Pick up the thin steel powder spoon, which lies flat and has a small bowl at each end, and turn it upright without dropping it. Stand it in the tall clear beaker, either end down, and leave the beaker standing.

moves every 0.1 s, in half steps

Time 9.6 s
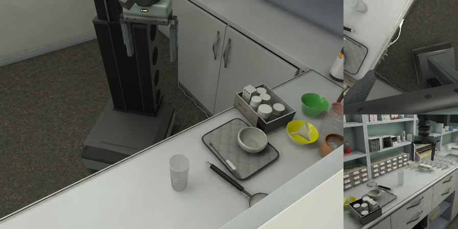C547 R484604402500600500403500524110e473537424

R500500500500500500460
R507500492495496498460
R517498480489492497460
R527498470482488496500
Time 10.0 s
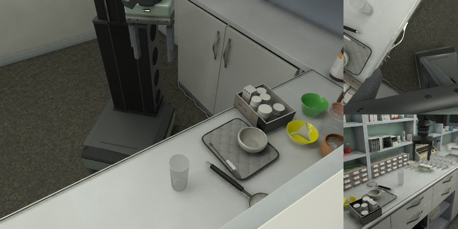C547 R487604399502600495402503520070e473537424

R535494459475484495460
R538490457472480494460
R541486458472480494460
R542482460470480495460
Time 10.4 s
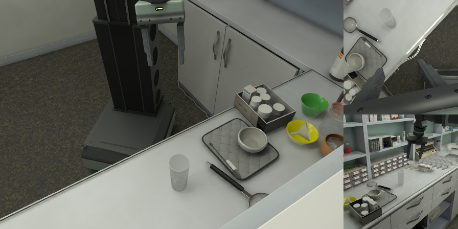C547 R496602390508597475401509504070e477537427

R543478462470480495500
R546476462472480494500
R546472462470480495478
R546468467470480495500
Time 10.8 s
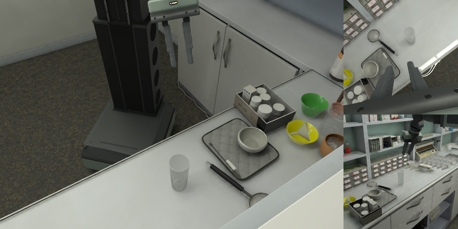C547 R506597381516589457402512486030e481537431

R546466471470480495500
R547462473471480497500
R548462475471480497500
R550458478470480495500
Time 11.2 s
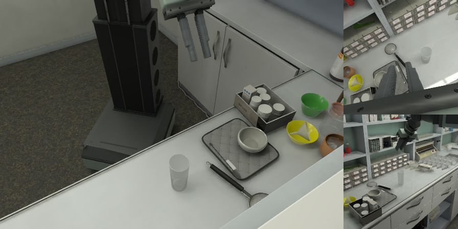C547 R517589376527577442405509469021e484537434

R549456481470480495500
R549452486470482498500
R548450488470482498500
R542456494474484498500
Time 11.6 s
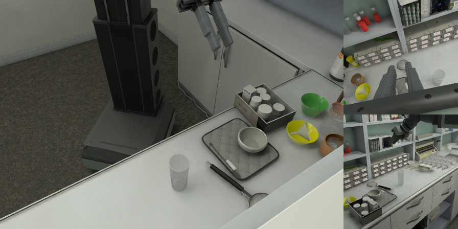C547 R528579373537562431411503455021e487537438

R532466497480488497500
R519476497487492498500
hold
hold
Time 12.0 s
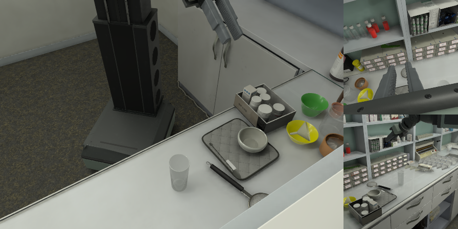C547 R531575372541556428413500450021e488537440

hold
R501500502
R501504502
R500510500e500512500
R500518500e500520500
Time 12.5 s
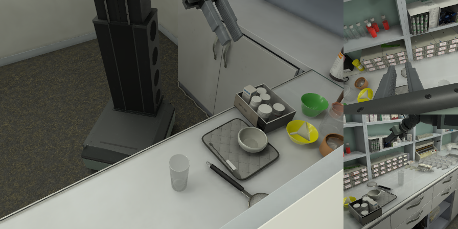C547 R531577373541556428413500450021e488538440

R500526500e500528500
R500534500e500534500
R500540500e501538497
R500546500e501542497
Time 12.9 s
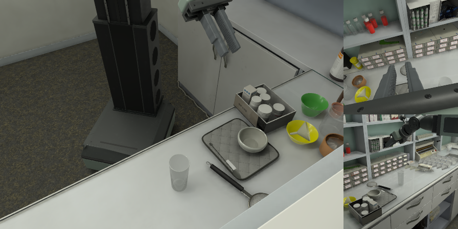C547 R531585373541557428413500450021e488545440

R500552500e503542496
R500556500e503542494
R500552500e503542496
R500546500e500542500
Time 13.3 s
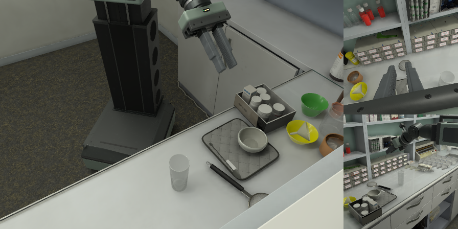C547 R531595373540558429413500450021e488555439

R500548500e500542500
R500548500e501542497
R500550500e501542497
R500550500e501542497
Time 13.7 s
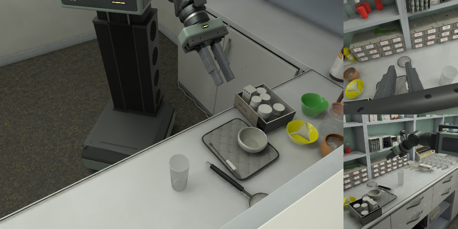C547 R531605373540558429413500450021e488565439

R500548500e501542497
R500548500e500544500
R500546500e500542500
R500546500e500542500
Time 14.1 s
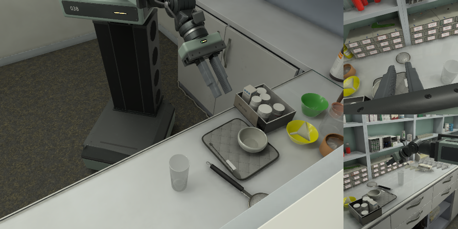C547 R531615372541558429413500450021e488575439

R500548500e500542500
R500550500e501544497
R500548500e501542497
R500548500e500542500
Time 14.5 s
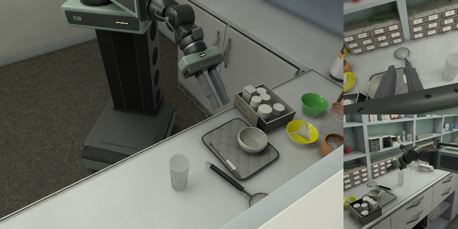C547 R531625372541558429413500450021e488585439

R500548500e500542500
R500548500e500542500
R500550500e499542498
R500548500e500542500
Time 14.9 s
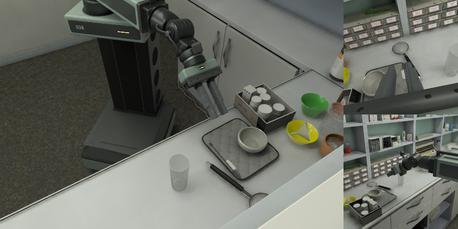C547 R531636372540558429413500450021e488595439

R500546500e500542500
R500548500e500542500
R500548500e500542500
R500550500e500542500
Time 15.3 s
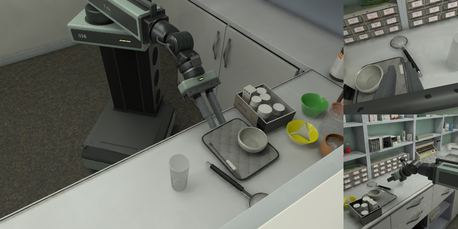C547 R531645372541558429413500450021e488605439

R500546500e500542500
R500546500e500542500
R498546501e500542500
R500540500e499542503
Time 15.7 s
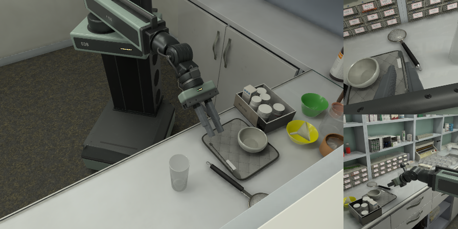C547 R531655372541557429413500450021e488615439

R500532500e497540504
R500524500e498526501
R500514500e500516500
R500506500e500508500
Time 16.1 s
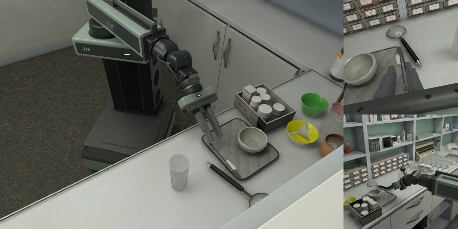C547 R531660372541556428413500450021e488622440

hold
hold
R500512500506500503500
R499524503510500506500
R501532502515500508500
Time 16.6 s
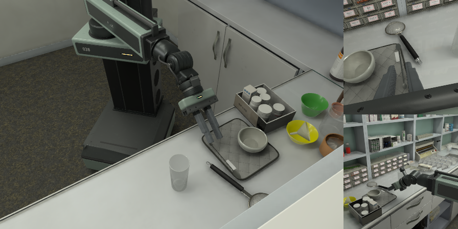C547 R531662373540560431413500450021e489622439

R501538502519500510500
R499532503516500510500
R499522503510500506500
R498512501506500503500
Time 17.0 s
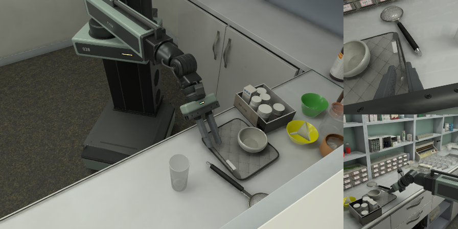C547 R531669373535570438413500450021e492622434

R500506500
hold
hold
hold
R501504497501500502500
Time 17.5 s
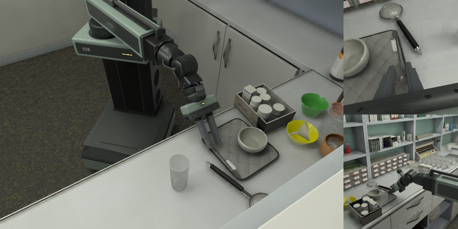C547 R531670373535571439413500450021e492622434

R503506494504502503500
R503508494504502503500
R502508495504500503500
R503508496504500503500
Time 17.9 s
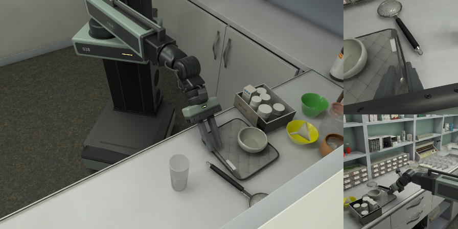C547 R532671372533573441413500451021e494622431

R503508496505500502500
R500500500500500500500
hold
hold
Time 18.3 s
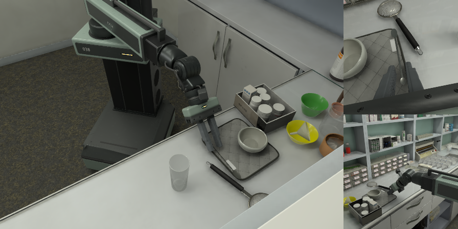C547 R532671372533573440413500451021e494622431

hold
hold
hold
R500502500
R500504500503500501479
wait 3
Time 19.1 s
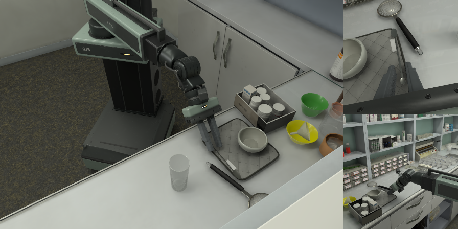C547 R532671372533573441413500451018e494622431

hold
hold
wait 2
R499500498
R499494498
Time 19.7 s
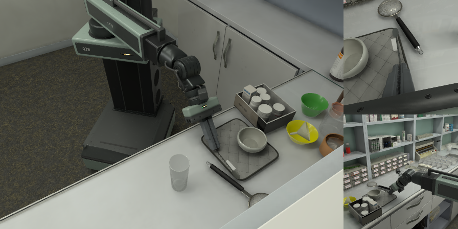C547 R532671372533574441413500451003e494622431

R499484498e501482497
R500470500e500472500
R500460500e498462501
R500452500e499458503
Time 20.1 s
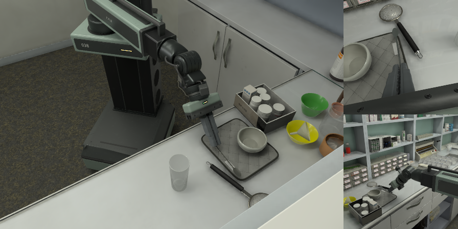C547 R532665372533574441413500451003e494616431

R500446500e496456505
R500442500e495456507
R500444500e497456506
R500450500e499458503
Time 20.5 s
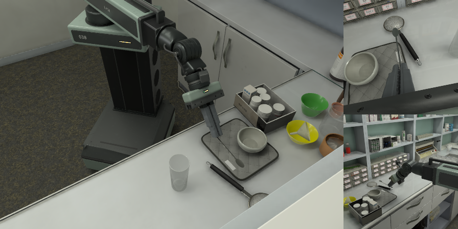C547 R532654372533573440413500451003e494606432

R500452500e498458501
R500448500e498458501
R500448500e497458504
R500450500e498458501
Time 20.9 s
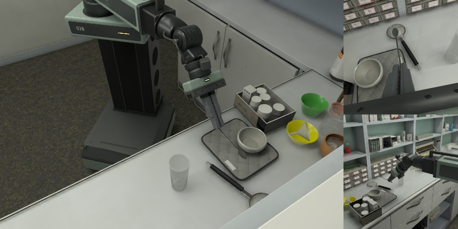C547 R532644372534573440413500451003e494595432

R500452500e498458501
R500452500e498458501
R500448500e497458504
R500450500e498458501
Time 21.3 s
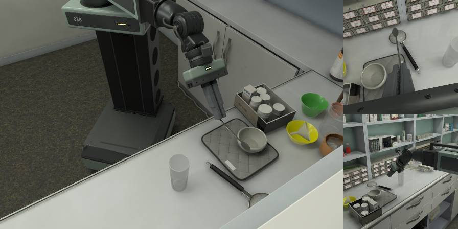C547 R532634372533573440413500451003e494586432

R500448500e498458501
R500448500e498456501
R500452500e498458501
R500452500e500458500
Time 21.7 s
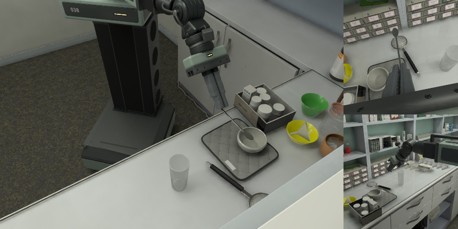C547 R532624372533573440413500451003e494576432

R500450500e498458501
R500450500e498458501
R500458500e501458497
R500468500e502462495
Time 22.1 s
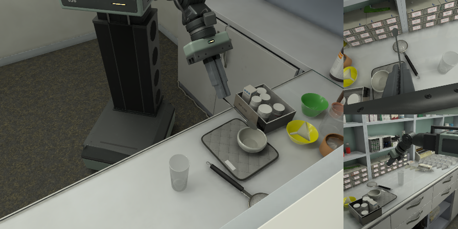C547 R532615372533573441413500451003e494566431

R500478500e501476497
hold
hold
hold
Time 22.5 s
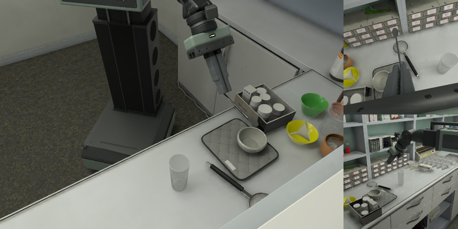C547 R532612372533574441413500451003e494562431

hold
R493500495506512490500
R486502487513524477500
R481504481522534468500
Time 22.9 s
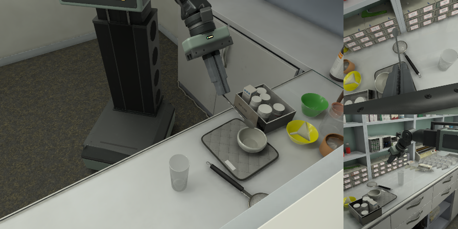C547 R530612371533574442409509460003e493562429

R477506478525542462500
R477504478527546461500
R477504478529546460500
R476502476530546462500
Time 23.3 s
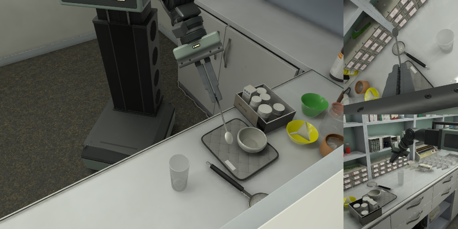C547 R526614366537576446409542497003e487563423

R476500476528546463500
R477500478528546463500
R475500479527546461500
R474498477527546461500
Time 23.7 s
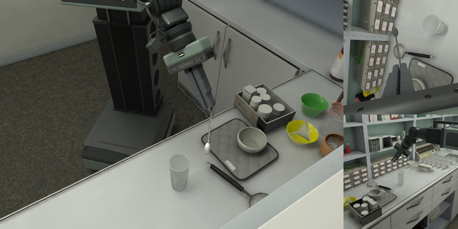C547 R520614361540576450431562538003e481562416

R476496476528546463500
R476496476530544462500
R474494477530544462500
R474494477530546462500
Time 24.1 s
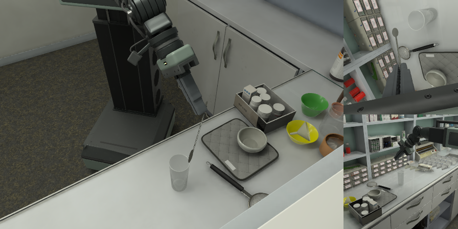C547 R515613355546575452470564571003e474563410

R474492477531546464500
R474492477531544464500
R472492476531544461500
R472492476531544461500
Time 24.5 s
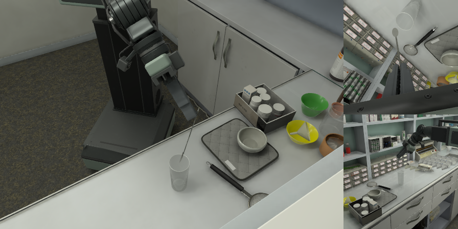C547 R509611350551573454515545588003e466562404

R472490476531544464500
R472486476532542463500
R473486478531540464500
R476488481525534471500
